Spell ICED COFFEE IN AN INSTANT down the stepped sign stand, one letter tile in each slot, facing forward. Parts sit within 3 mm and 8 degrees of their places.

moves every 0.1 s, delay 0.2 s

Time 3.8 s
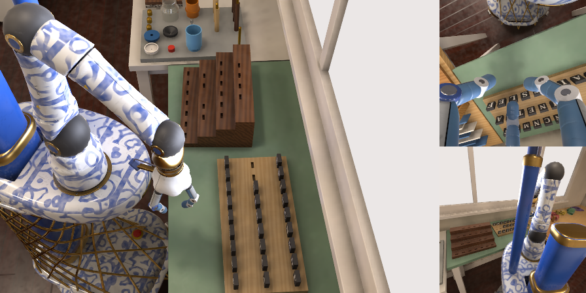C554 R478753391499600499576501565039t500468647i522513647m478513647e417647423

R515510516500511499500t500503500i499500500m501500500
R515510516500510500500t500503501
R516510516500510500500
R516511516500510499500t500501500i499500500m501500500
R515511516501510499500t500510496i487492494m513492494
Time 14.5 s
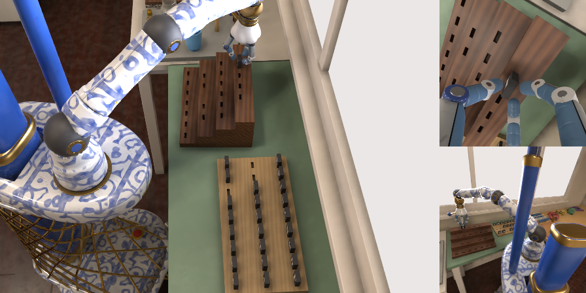C554 R525761526492600503600508500027t500476647i516511645m484511646e471690469

R512492455500499500500
R513500449i501500500
R514506446
R513510446499500499500
R513511447499499499500
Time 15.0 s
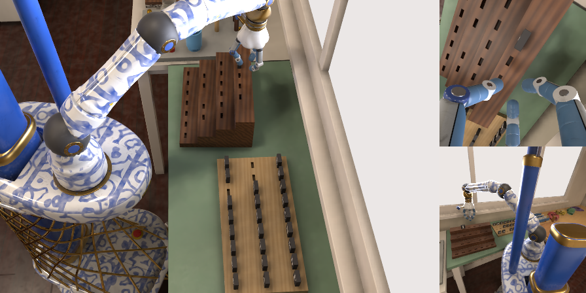C554 R530753508493600504600507500030t500477647i519512646m481511647e471679458

R513512446499499499500
R514512446499499499500e503494473
R514512447499499498500e503495474
R513511446
R513512446499500499500
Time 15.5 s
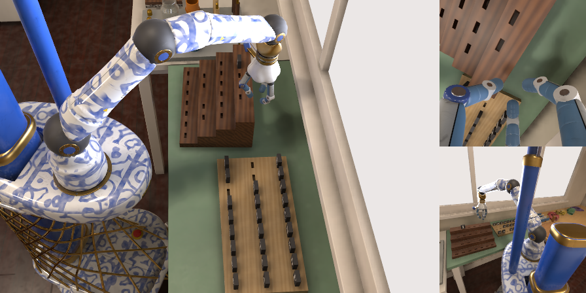C554 R536759480494600503600506502030t500477647i520512646m481511647e471674443

R513512446499499499500
R513512447499499498500
R513512447
R513512446499500499500
R513512446499499499500
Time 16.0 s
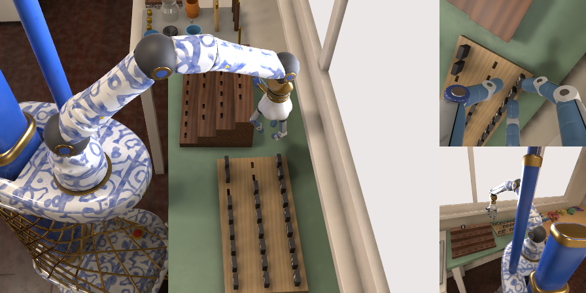C554 R543766452497600502600503503030t500477647i520512646m481511647e473673431

R513511447499499498500
R513512446
R513513447
R512516449499499499500
R511518454
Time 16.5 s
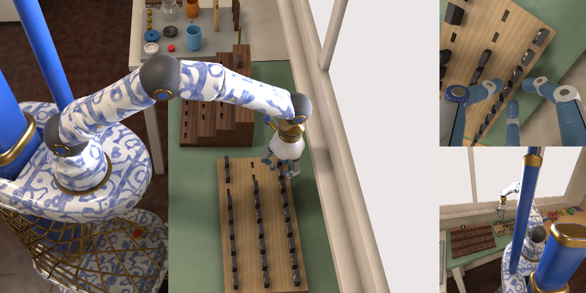C554 R550772424499600501600501504030t500477647i520512646m481511647e477677419

R509522465
R505524478
R502520491
R501513497
R500506500500500499500
